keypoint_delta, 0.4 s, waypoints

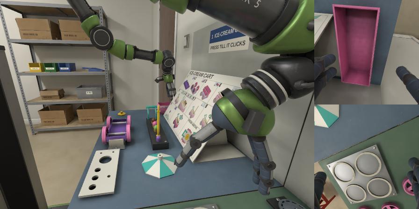R 118 194 223, -17 98 2, 97 18 -17, 126, tips 0 -75 146, 12 74 147, -12 74 147. L 89 217 901, 19 98 -7, -16 10 98, 96, tips 0 57 145, 12 -57 147, -12 -56 146. Base. Camera 313, 0 29 96, 100 -1 0

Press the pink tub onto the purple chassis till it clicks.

R500500501499500498500499499 L500500500503498482496502518t500486501i500510500m500510500 B500500500
